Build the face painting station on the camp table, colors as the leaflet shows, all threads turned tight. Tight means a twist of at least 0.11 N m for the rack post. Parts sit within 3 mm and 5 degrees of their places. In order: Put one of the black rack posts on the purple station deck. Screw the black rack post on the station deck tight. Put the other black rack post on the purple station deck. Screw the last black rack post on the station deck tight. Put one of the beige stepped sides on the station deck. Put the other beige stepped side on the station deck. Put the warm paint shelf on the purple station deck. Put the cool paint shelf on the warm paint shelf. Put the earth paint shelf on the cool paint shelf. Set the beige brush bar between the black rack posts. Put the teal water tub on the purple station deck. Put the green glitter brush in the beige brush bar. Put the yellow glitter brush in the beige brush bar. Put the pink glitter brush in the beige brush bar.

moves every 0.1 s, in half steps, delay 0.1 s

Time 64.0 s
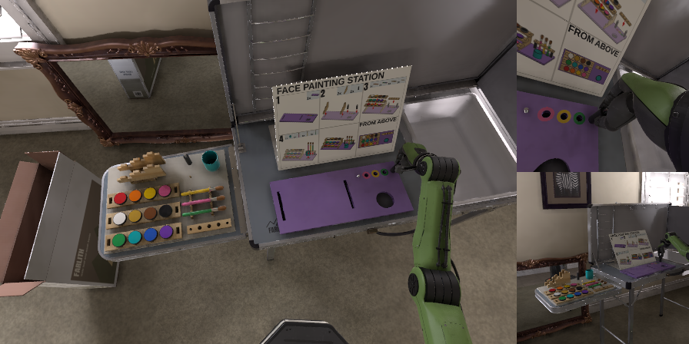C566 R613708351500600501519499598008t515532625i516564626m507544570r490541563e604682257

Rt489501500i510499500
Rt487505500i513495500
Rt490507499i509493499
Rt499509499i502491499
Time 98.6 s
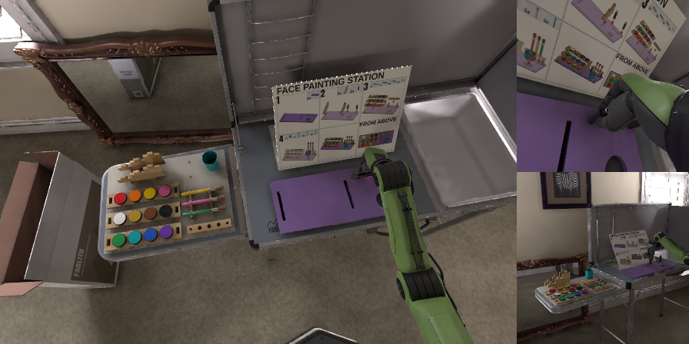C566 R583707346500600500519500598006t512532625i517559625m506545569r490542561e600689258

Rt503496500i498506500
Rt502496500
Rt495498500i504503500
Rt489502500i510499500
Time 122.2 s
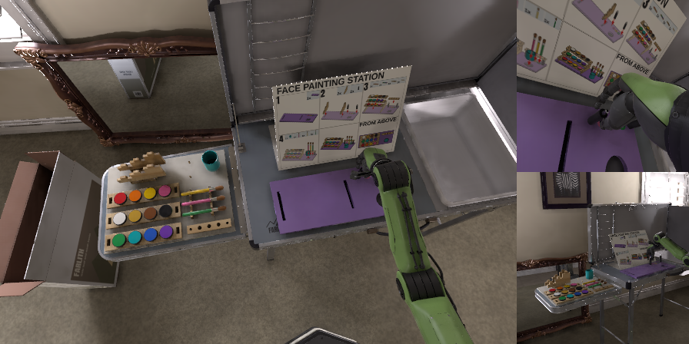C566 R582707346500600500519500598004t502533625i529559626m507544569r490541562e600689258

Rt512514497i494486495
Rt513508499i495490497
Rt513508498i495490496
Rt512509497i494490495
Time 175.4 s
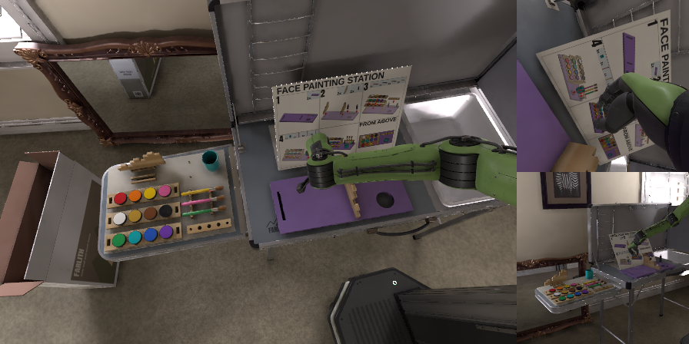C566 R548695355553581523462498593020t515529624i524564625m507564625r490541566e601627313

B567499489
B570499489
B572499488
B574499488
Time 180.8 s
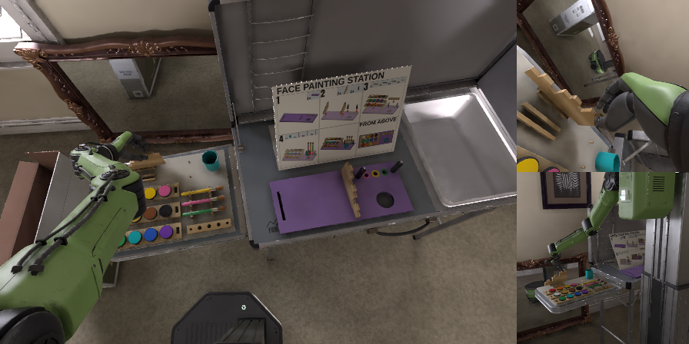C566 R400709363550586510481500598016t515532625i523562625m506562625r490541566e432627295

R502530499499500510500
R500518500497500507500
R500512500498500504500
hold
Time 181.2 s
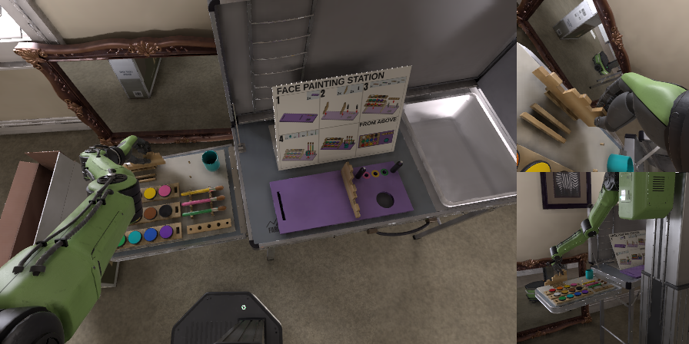C566 R400714363544589508481500598016t515532625i523562625m506562625r490541566e430629294

hold
hold
Rt500506500i500495500m500495500
hold
Rt500506500i500495500m500495500
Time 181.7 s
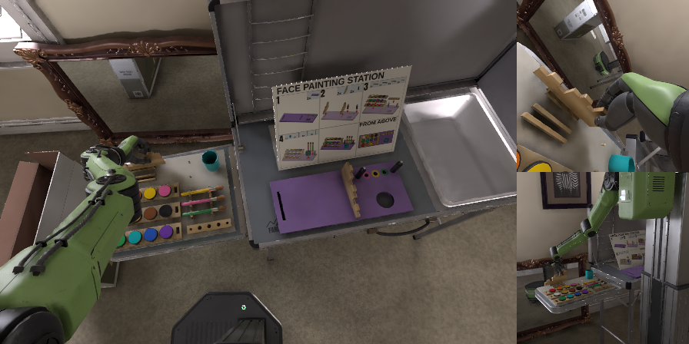C566 R400715363544589508481500598011t515534625i524560625m506560625r490541566e429629293

Rt500505500i500495500m500495500
Rt500504498i500498499m500498499
Rt501512495i499495497m500496497r500500498
Rt502520491i498492496m499492495r500500497
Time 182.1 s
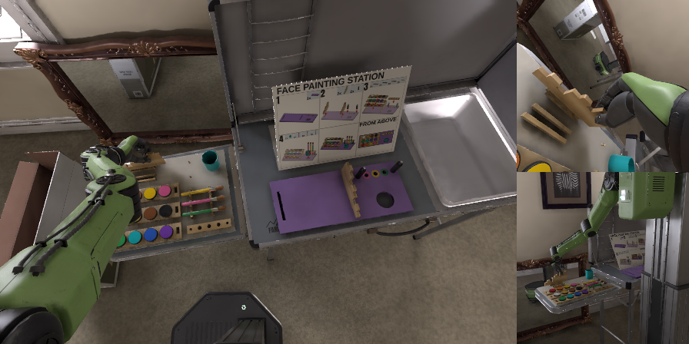C566 R400715363544589508481500598006t515536625i524557626m507557625r490541566e429629293

Rt502522491i498490496m499491495
R499498498t502520492r500500497
R499494498502500499500r500500497
R499484498502500496500
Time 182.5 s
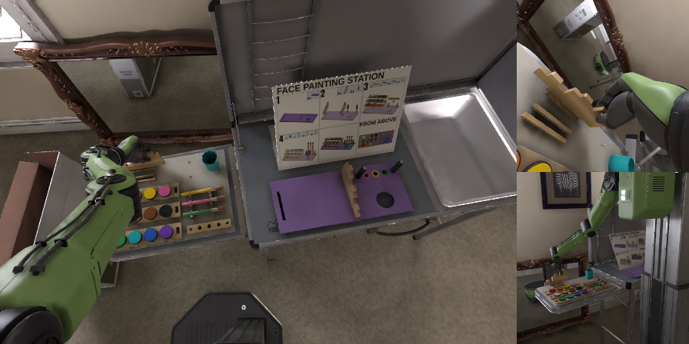C566 R400715362544589508481500598004t515538624i524557625m506557624r490541562e429629293

R500474500502502492500r500501497
R497462499503500489500
R497450499505500485500
R499448498504500484500r500501498
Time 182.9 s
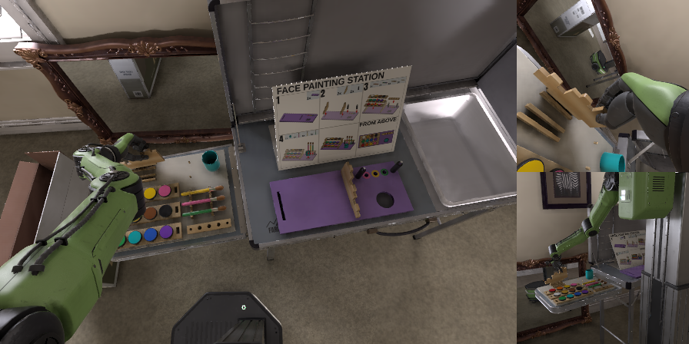C566 R400709362549586510481499598004t515538624i524557625m506557624r490542558e431628295

R499460498502500487500
R499476498502500492500
R500488500
hold
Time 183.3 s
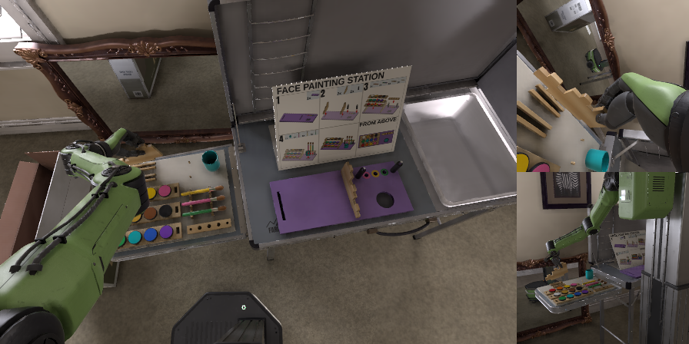C566 R400701362556582512481499598004t515538624i524557625m506557624r490542557e433626297

hold
hold
R496496505501496502500
R493490511504488502500
R485480518506478506500
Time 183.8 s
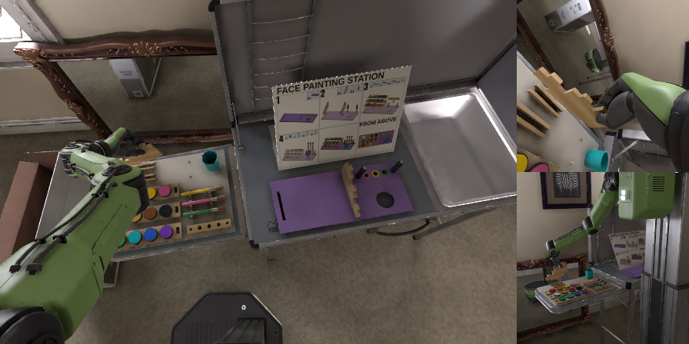C566 R400701363556582513480498598004t515538624i524557625m506557624r490542557e433626297

R478476518507470508500
R473472514508466509500
R471474506505464509500
R468474501504464507500
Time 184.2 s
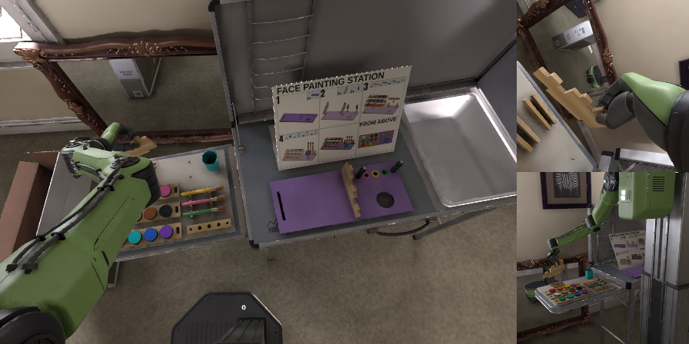C566 R395697367548584526462493592004t515538624i524557625m506557624r490542557e440622301

R467476492503462505500
R468480482501462506500
R468482473499464505500
R470486465498464504500
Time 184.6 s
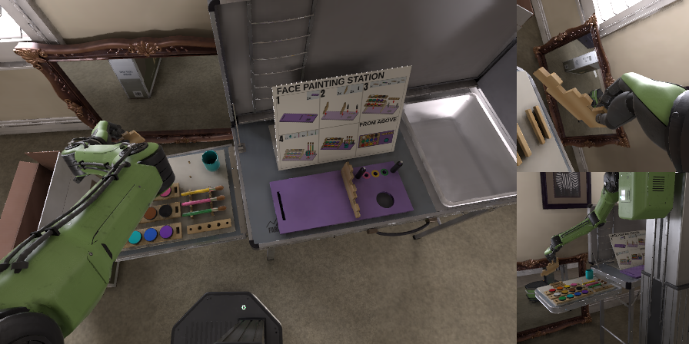C566 R388692366536585540439488579004t515538624i524557625m506557624r490542557e448617305

R471488459497464502500
R473492451494462501500
R475494443492462502500
R480496435491464501500
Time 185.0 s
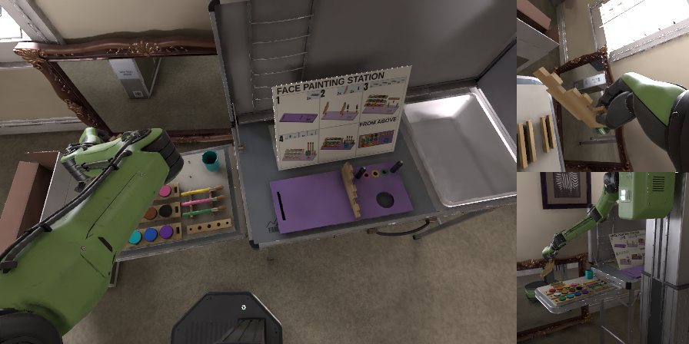C566 R382689358523586545421489561004t515538624i524557625m506557624r490542557e452610309

R484498430491464501500
R489500427488466500500
R494502427488468500500
R496502439490474499500
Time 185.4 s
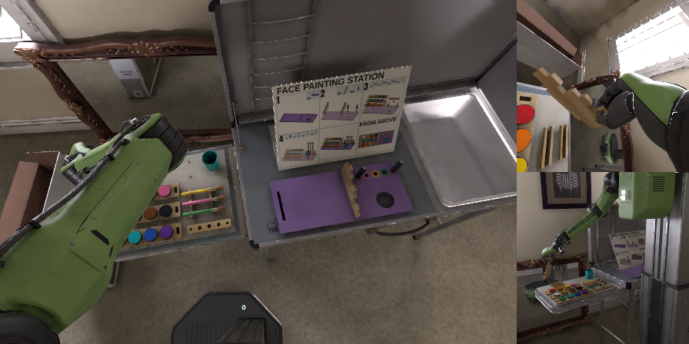C566 R377688344511589544408492539004t515538624i524557625m506557624r490542557e455604311

R500500458493482500500
R503500477
R502500492497496499500
hold
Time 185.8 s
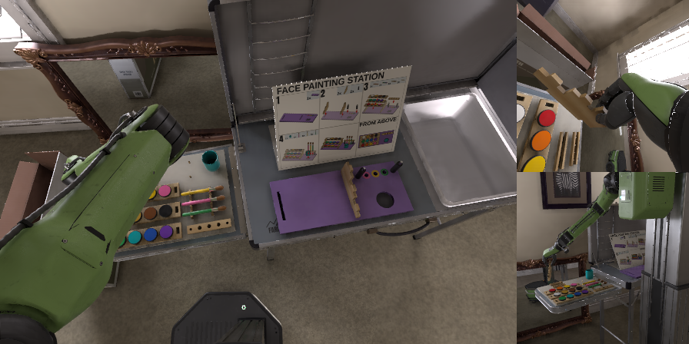C566 R376688335506591541404494527004t515538624i524557625m506557624r490542557e456601313

hold
hold
hold
B499500501
B495500502
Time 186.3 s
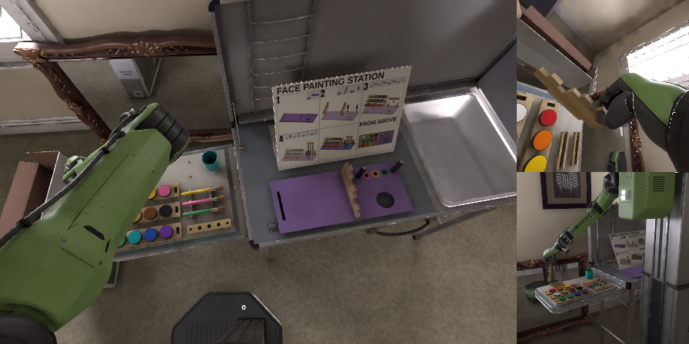C566 R377689335505591540404494526004t515538624i524557625m506557624r490542557e456600313

B489500504
B482500507
B476500509
B470500511
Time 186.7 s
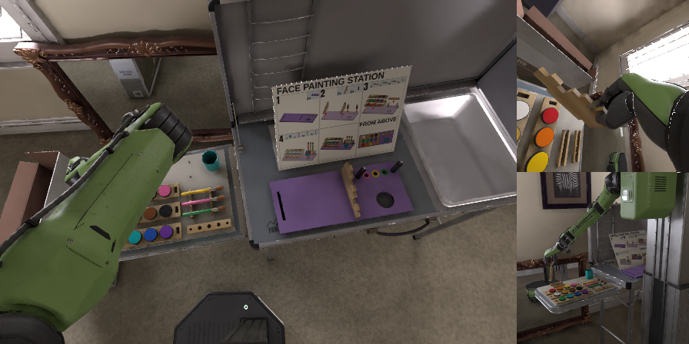C566 R379689334505591540403495525004t515538624i524557625m506557624r490542557e459600313

B464500513
B458499515
B453499517
B448499518
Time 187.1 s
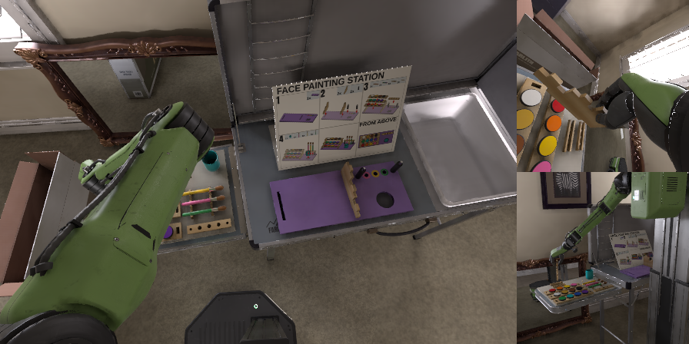C566 R388689332504591540402495521004t515538624i524557625m506557624r490542557e469600313

B444499519
B439499521
B435499522
B432498524
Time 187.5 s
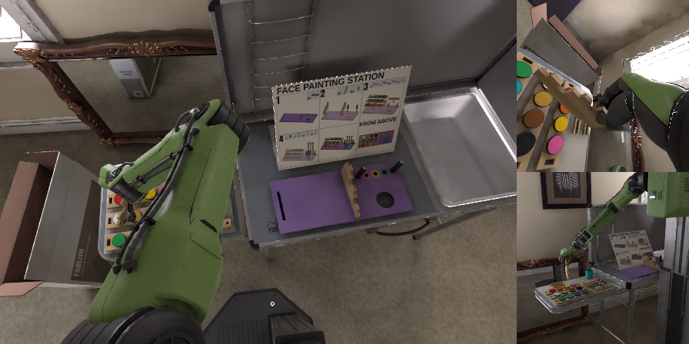C566 R404689329502591541401495516004t515538624i524557625m506557624r490542557e485600315

R501498497 B429498525
B427498525
R500500500 B425498524
B423498527
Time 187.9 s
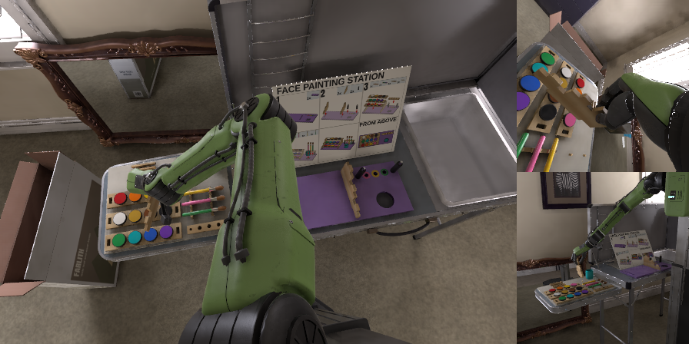C566 R423689325499591541401495509004t515538624i524557625m506557624r490542557e506600318

B422498526
B423498527
B423498527
B423498527
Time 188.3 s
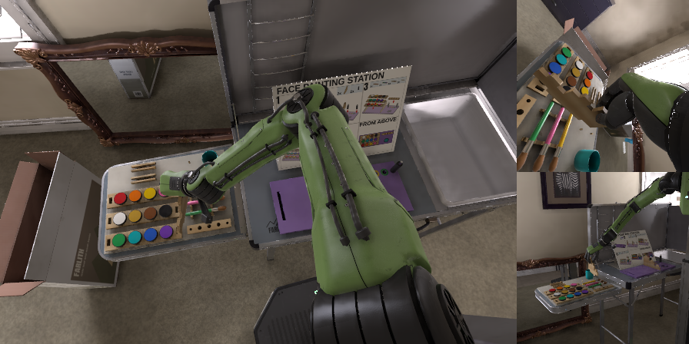C566 R445689324495591540400494501004t515538624i524557625m506557624r490542557e528600323

Rt502519493i498489496r500501499 B423498526
B426498525
B428498524
B431498524
